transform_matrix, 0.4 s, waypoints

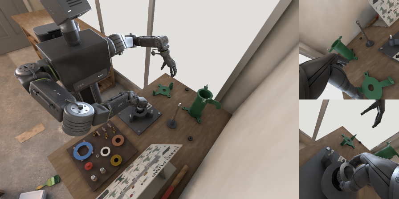R 327 177 86, 1 0 -100, 11 99 0, 38, tips 13 13 104, 20 66 105, 5 61 105, -9 36 47, -19 35 43. L 294 457 205, 0 0 -100, -100 0 0, 81, tips 13 10 103, 18 -89 104, 3 -89 105, -11 -90 102, -24 -88 86. Base. Camera 717 -216 839, -40 50 -77, 71 70 7
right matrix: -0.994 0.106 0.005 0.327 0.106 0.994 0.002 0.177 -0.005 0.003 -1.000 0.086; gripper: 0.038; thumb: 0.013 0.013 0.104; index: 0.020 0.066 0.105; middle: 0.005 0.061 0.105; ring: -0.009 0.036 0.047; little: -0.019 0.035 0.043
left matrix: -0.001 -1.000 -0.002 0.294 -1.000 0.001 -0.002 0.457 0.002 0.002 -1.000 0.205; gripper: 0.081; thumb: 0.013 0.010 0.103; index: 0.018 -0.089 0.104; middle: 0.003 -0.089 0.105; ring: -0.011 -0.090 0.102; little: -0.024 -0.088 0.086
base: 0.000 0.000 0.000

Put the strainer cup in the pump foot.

right matrix: -0.994 0.105 0.004 0.327 0.105 0.994 0.002 0.177 -0.004 0.002 -1.000 0.072; gripper: 0.023; thumb: 0.014 0.023 0.103; index: 0.019 0.060 0.104; middle: 0.005 0.055 0.103; ring: -0.009 0.036 0.046; little: -0.018 0.035 0.043
